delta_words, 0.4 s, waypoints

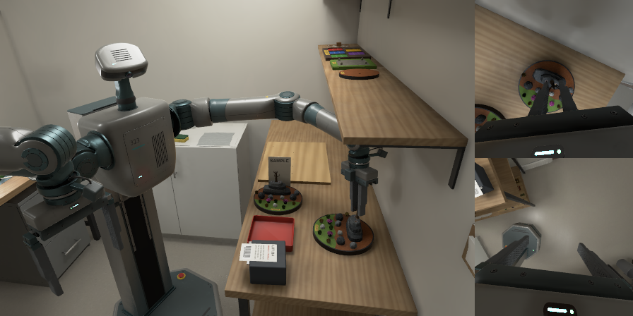R -332 458 480, 0 100 0, -55 0 -83, 128. L 379 669 900, 5 99 -12, 33 -13 -93, 26. Base. Camera 780, -3 44 90, 100 6 0

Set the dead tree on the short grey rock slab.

R right 0 tipaway 0 L down 6 close 2 B500500500
